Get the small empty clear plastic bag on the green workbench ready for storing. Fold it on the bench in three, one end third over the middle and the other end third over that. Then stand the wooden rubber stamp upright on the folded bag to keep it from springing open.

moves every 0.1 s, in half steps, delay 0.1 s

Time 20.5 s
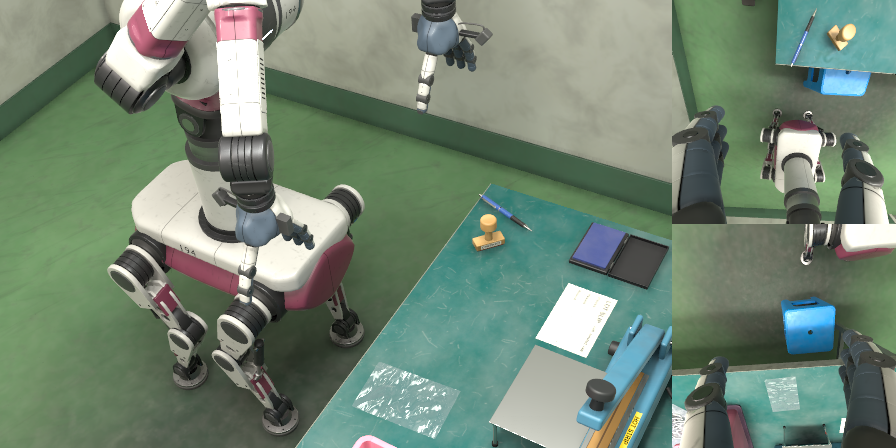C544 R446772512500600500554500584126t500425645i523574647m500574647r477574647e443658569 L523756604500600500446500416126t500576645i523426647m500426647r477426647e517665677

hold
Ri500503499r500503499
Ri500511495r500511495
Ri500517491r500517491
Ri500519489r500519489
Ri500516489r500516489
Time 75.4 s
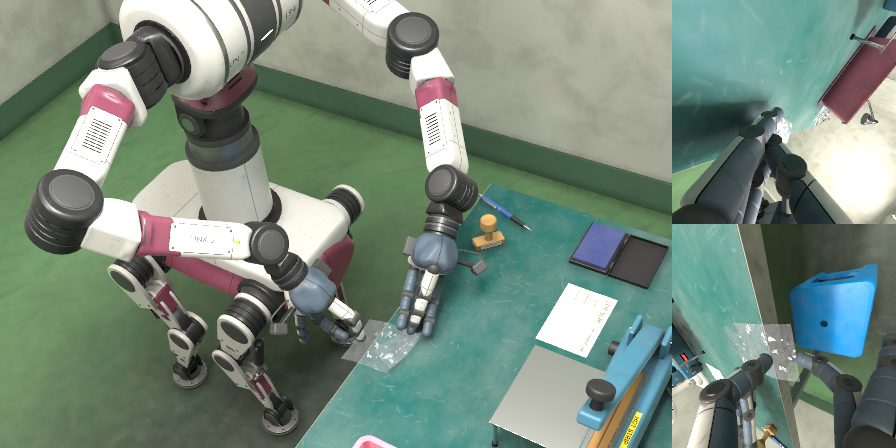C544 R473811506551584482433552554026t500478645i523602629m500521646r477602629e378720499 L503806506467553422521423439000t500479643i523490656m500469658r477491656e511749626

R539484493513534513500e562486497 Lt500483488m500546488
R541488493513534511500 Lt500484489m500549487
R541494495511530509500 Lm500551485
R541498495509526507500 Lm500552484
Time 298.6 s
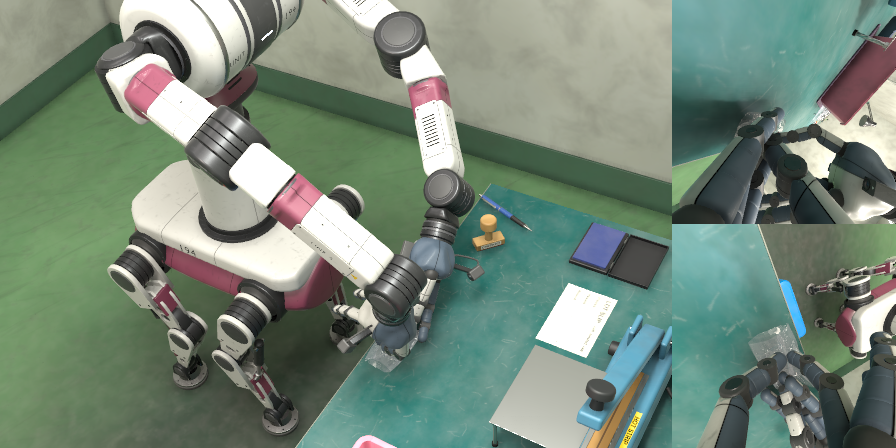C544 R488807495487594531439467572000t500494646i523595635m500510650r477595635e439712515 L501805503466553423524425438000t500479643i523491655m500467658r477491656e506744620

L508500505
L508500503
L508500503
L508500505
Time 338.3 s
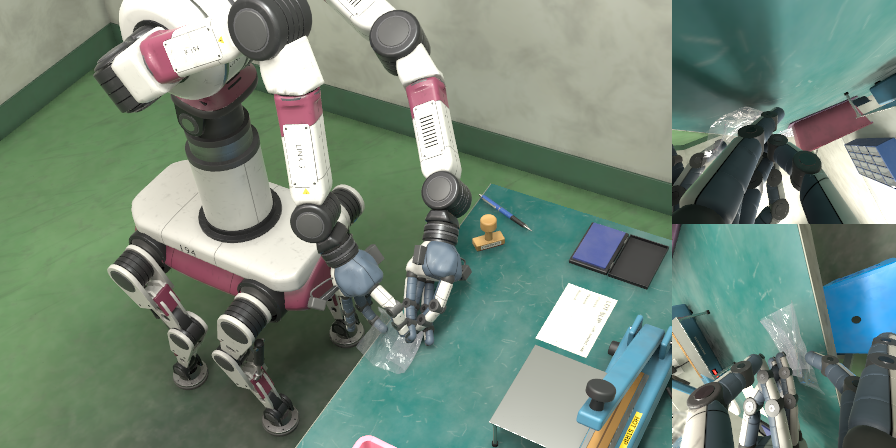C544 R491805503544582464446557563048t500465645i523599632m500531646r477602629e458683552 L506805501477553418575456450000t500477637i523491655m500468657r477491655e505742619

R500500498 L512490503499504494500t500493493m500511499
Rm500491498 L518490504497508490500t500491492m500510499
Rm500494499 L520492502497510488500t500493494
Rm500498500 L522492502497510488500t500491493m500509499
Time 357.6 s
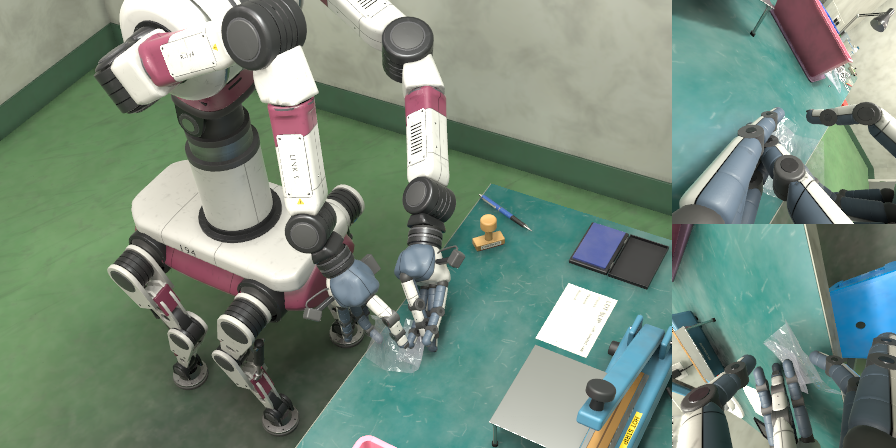C544 R490805497545581463447557563063t500458645i523599632m500538646r477602629e456684547 L501806500481546413424438484000t500474640i523491655m500461658r477491655e509750624

hold
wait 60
L500500500500498502500
L502500500501496506500
L504500500503494510500
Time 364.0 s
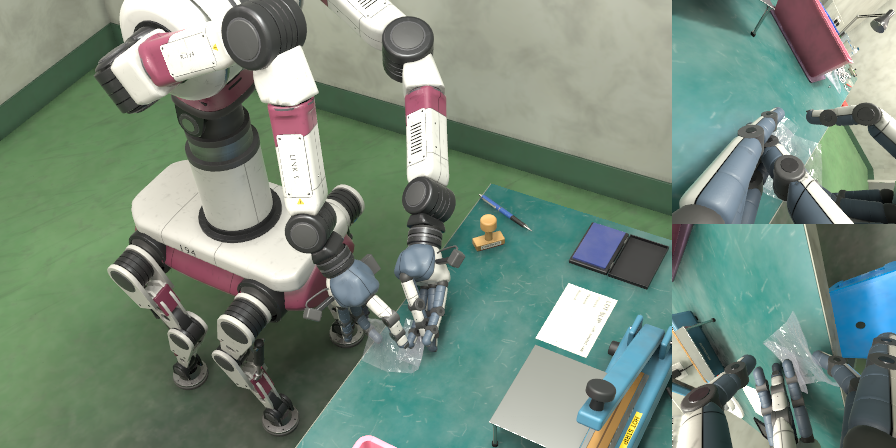C544 R490805497545582463447557563064t500458645i523599632m500540647r477602629e456684547 L501806500482545413424437483000t500474640i523491655m500461658r477491655e509750624

L506498501503494512500
L506498501503494514500
L506498499503492516500
L506498499503492516500
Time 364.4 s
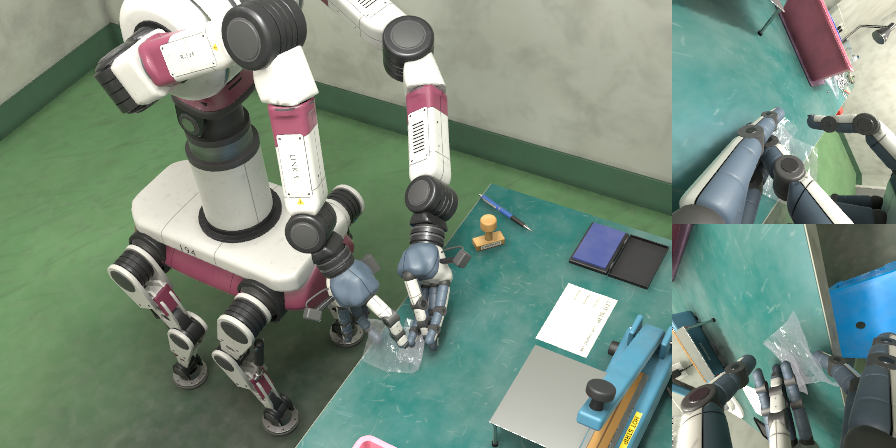C544 R490805497545582463447557563064t500458645i523599632m500540647r477602629e456684547 L502805500481545413432430478000t500474640i523491655m500461658r477491655e509749624

L506498501503492514500
L506498501505492514500t500490493m500519499
L506496501505492514500m500519498
L504498498503494510500t500491493m500518498
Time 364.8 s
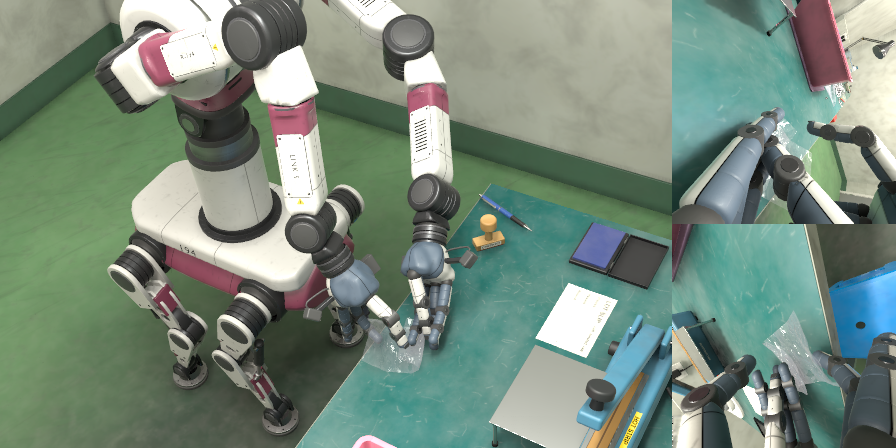C544 R490805497545582463447557563064t500458645i523599632m500540647r477602629e456684547 L504804500481546413441424473000t500475640i523491655m500460658r477491655e509749624

L504498498501496508500t500491494
Lm500519498
Lt500494494m500520498
Lm500519499
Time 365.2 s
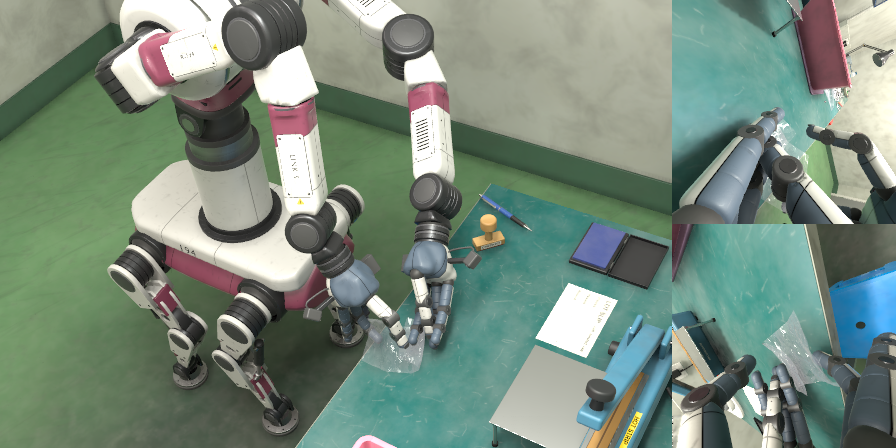C544 R490805497545582463447557563064t500458645i523599632m500540647r477602629e456684547 L504804500481546413446421471000t500472639i523491655m500463656r477491655e509748624

Lt500494493m500520499
Lt500493492m500519499
Lt500492491m500516500
Lt500490490m500517499
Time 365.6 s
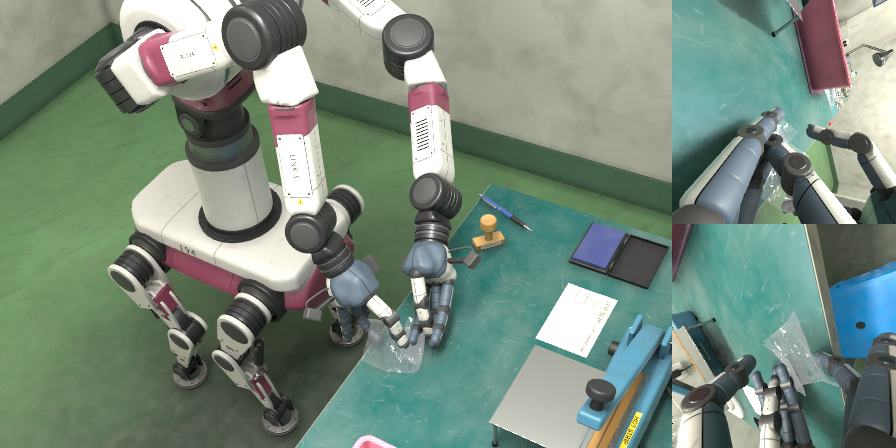C544 R490805497545582463447557563064t500458645i523599632m500540647r477602629e456684547 L504804500481546413445422471000t500474638i523491655m500465657r477491655e509748624

Lt500490489m500515500
Lt500492491
hold
Lt500490492m500515500
Lt500489491
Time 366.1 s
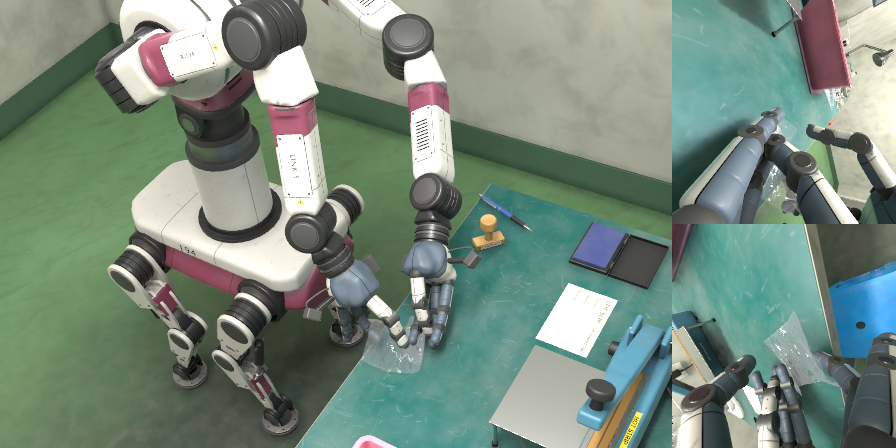C544 R490805497545582463447557563064t500458645i523599632m500540647r477602629e456684547 L504804500481546413445422471000t500476638i523491655m500465657r477491655e509748624

Lt500489492m500516499
Lt500487491m500516499
Lt500486490
Lt500488492m500517499
hold
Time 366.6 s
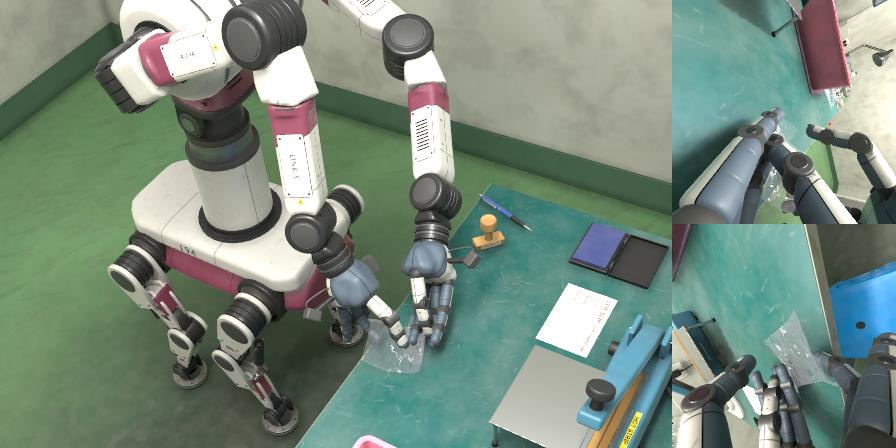C544 R490805497545582463447557563064t500458645i523599632m500540647r477602629e456684547 L504804499481546413445422471000t500475639i523491655m500464657r477491655e509748624

R502500500 Lt500489492m500519499
R504498498 Lt500489492
R506498499
R506496499 Lt500490493
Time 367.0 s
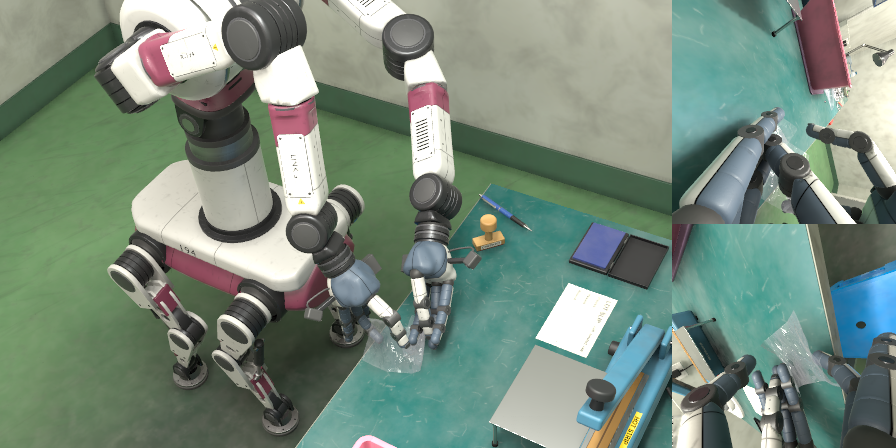C544 R490805497545582463447557563065t500458645i523599632m500540647r477602629e456684547 L504804500481546413445422471000t500474640i523491655m500464657r477491655e509748624

R508496499 Lm500520499
R508496499
R510496499
R510496499m500496500
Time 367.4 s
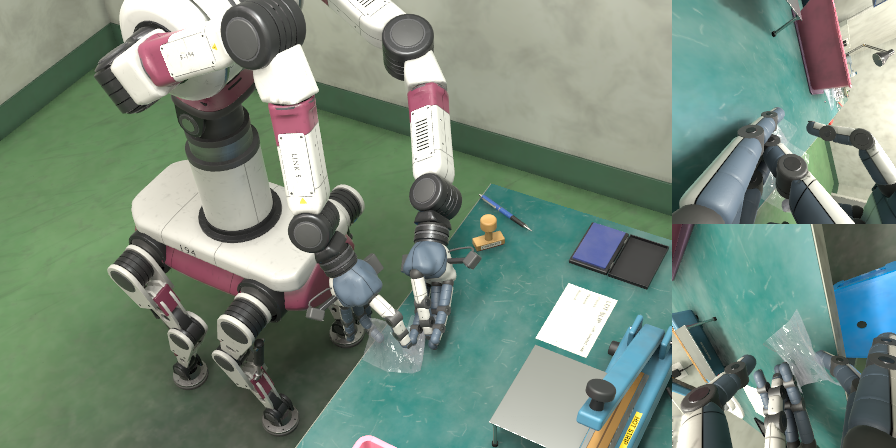C544 R491804497544582463447557563068t500458645i523599632m500544646r477602629e456683547 L504804499481546413445422471000t500474640i523491655m500463657r477491655e509748624

R510496499
Rm500493500
Rm500492500
Rm500491500
Rm500490500
Rm500489500
R508498499504502502500m500488500
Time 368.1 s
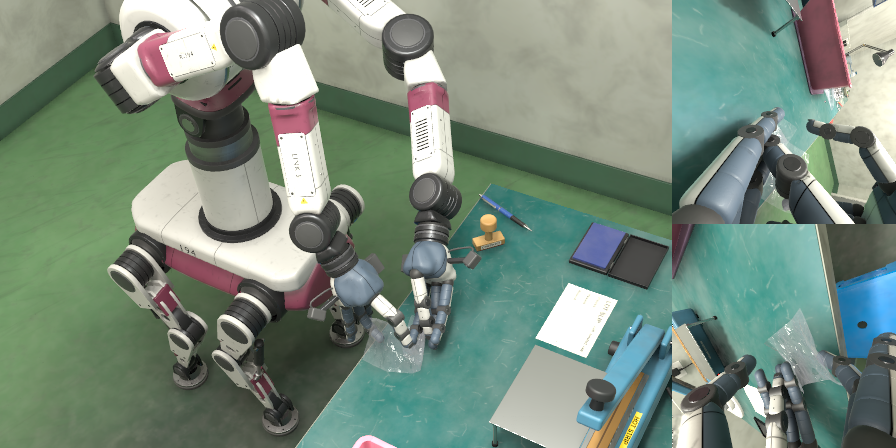C544 R491804496545582464446557562070t500458645i523599632m500545646r477602629e455683547 L504804499481546413445422471000t500474640i523491655m500463657r477491655e509748624

R508500499507502507500m500487500 Lt500491492m500520500
R510502495515502511500m500487500
R513504493521502516500m500487500 Lt500492492m500519500
R511506493521502514500 Lt500491492m500517500
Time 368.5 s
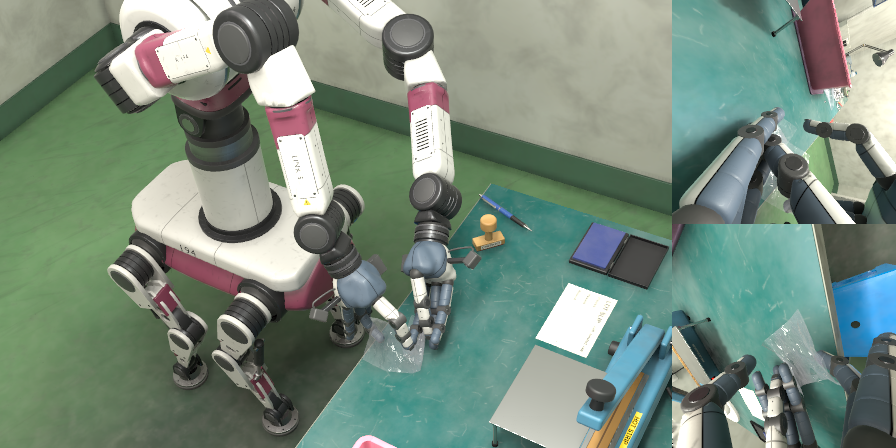C544 R491805496540586468443550565067t500458645i523599632m500543647r477602629e452682542 L504804500481545413445422471000t500475640i523491655m500462658r477491655e509748624

R508504495515502511500m500488500 Lm500515499
R506500495507502507500 Lt500488491
Rm500489499
Lm500525498
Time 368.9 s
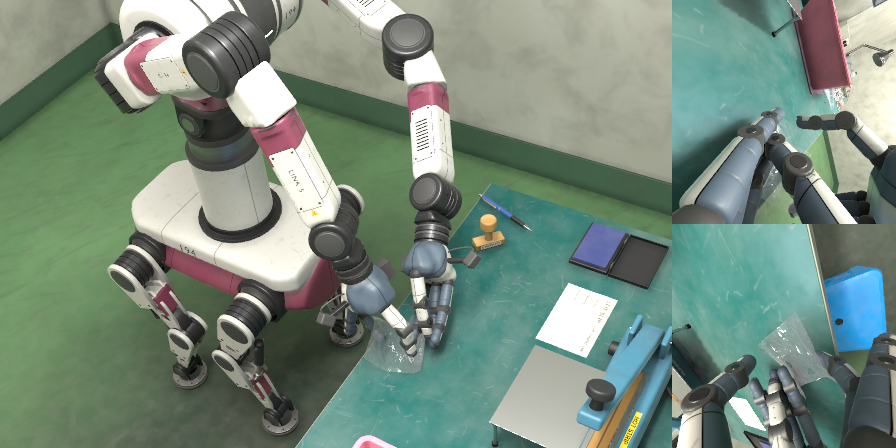C544 R492806496531592478440537570065t500458645i523599632m500541647r477602629e443682531 L504804500481546413445422471000t500478641i523491655m500463658r477491655e509748624

hold
Lt500486490
Lt500486490m500524498
Lt500485490
hold
Lt500485489m500516499
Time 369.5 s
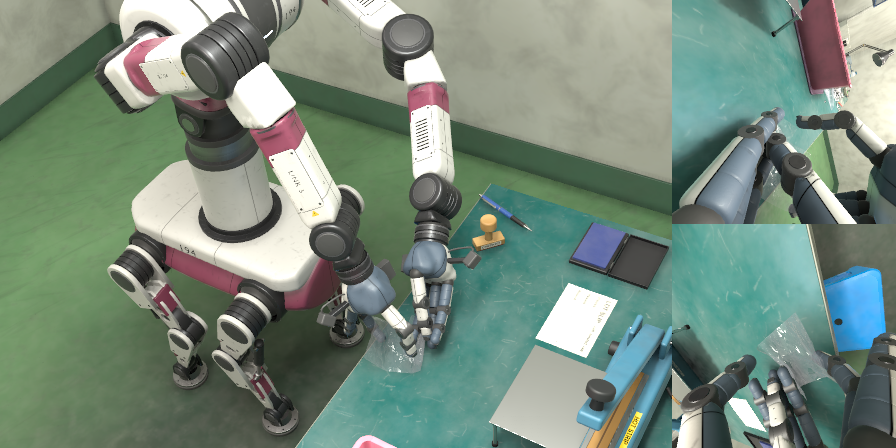C544 R492806496531592478440537571064t500458645i523599632m500540647r477602629e443682531 L504804499481546413445422471000t500480643i523491655m500466658r477491655e509748624

Lt500486489m500522499
Rm500491499
Lt500486489
Rm500493499 Lt500486490
hold
Rm500495499 Lt500485491m500522498
hold
